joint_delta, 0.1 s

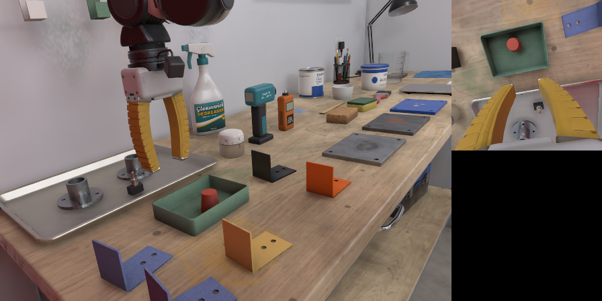R joints -63 45 137 0 91 18, 301 531 80, 0 -1 -100, -71 70 -1, 46. Torso joints 231. Camera -253 440 279, 95 -3 -32, -6 -99 -8

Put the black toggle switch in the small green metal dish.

R505553451499494495499
